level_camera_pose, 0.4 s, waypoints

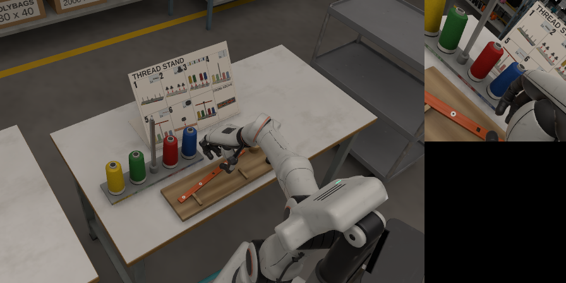R 103 1054 850, 0 100 1, -72 -1 70, 17, tips 24 39 155, 24 94 156, 9 61 105, -14 57 94, -30 55 85. Base. Camera 1890, 6 74 67, 100 -8 0
R526764462500600501428499570017t500500500i500500500m500500500r500500500l500500500 B500500500

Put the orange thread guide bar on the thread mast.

R525778461500600500428500569018l501500500
